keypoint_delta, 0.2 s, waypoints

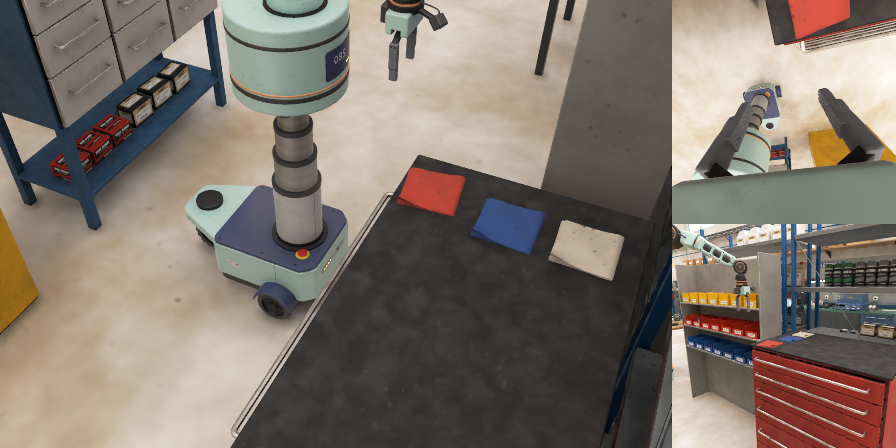R 125 787 1273, 0 100 0, -44 0 -90, 80. Camera 2025, -1 70 72, 100 1 0

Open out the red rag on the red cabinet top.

R500552500
